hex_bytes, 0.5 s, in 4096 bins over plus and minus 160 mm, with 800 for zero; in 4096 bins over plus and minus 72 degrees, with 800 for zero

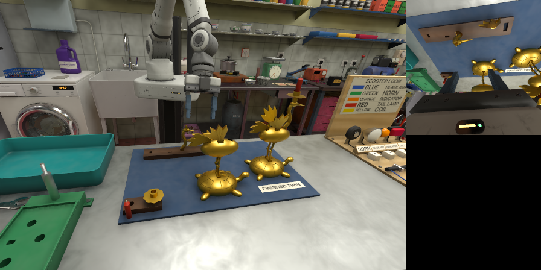R 4 224 582, -1 93 -37, 98 8 18, 70. Camera 408, 2 45 89, 100 -5 0

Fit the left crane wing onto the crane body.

BE3A5896D81D9C882A5C3
